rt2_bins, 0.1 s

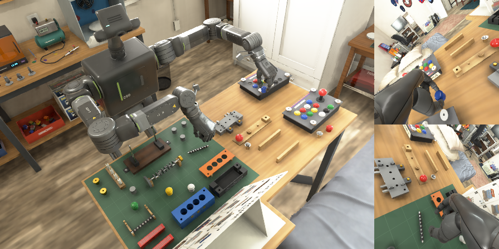R 474 85 896, -21 -12 -97, 84 48 -24, 19, tips 14 23 124, 15 71 126, 6 43 74, -10 41 66, -22 39 60. L 453 501 908, 1 0 -100, -100 0 -1, 12, tips 15 -28 124, 15 -65 126, 7 -45 65, -10 -41 57, -22 -41 52. Base. Camera 1076 -390 1735, -59 40 -70, 64 77 -10

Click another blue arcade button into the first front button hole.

0 128 128 128 128 128 128 205 128 128 128 128 128 128 128 128 128 128 128 128 128 128 128 118 141 127 128 128 128 255 128 128 128 128 128 128 128 128 128 128 128 128 128 128 128 128 128 128
